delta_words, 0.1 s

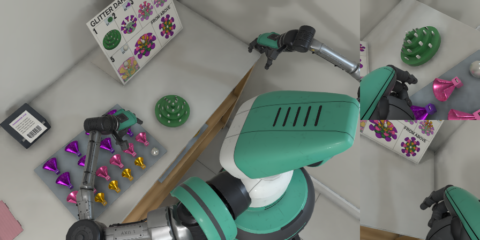R 362 905 714, 1 100 0, -59 1 81, 52, tips 15 1 125, 15 92 126, 6 43 74, -10 40 66, -22 39 59. L -107 1081 477, 0 100 0, -68 0 -73, 72, tips 15 12 123, 15 -106 124, 6 -44 75, -10 -40 66, -21 -39 60. Camera 1938, 7 89 44, 100 -8 0

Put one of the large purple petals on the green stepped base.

R right 0t501500499i500500500m500500500r500500501l500500500 L right 2 down 7 away 2 tipaway 0 close 9t500492501i500508501m500500500r500500500l500500500
